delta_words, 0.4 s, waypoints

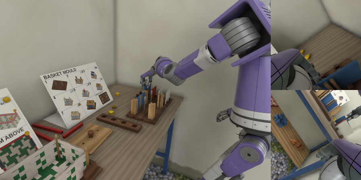R 603 534 876, -6 93 36, -96 -15 25, 96, tips 15 -12 123, 21 106 124, 4 106 125, -13 107 122. L 95 401 1124, 0 100 0, 90 0 -44, 2, tips 15 -37 124, 24 -54 126, 6 -54 125, -10 -40 61. Base. Camera 1303, 1 36 93, 100 -4 0

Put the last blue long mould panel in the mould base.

R right 0t500500500i500500500r500500500 L right 2 up 77 near 5 cw 16 close 2t501489496i498507497m500504498r500500497 B500500500
